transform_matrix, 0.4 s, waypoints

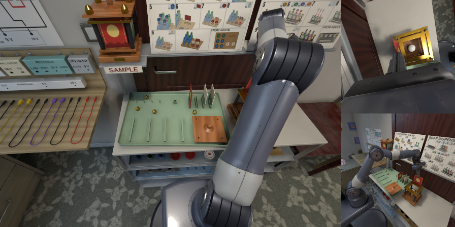R 572 -311 279, 2 -35 -94, -100 -3 -1, 2. Base. Camera 17 148 691, 62 -3 -78, -6 -100 0
matrix: 0.028 -0.999 0.018 0.572 -0.935 -0.032 -0.354 -0.311 0.354 -0.007 -0.935 0.279; gripper: 0.002
base: 0.000 0.000 0.000

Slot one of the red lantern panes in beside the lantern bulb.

matrix: 0.028 -0.999 0.017 0.571 -0.935 -0.032 -0.354 -0.311 0.354 -0.006 -0.935 0.237; gripper: 0.000
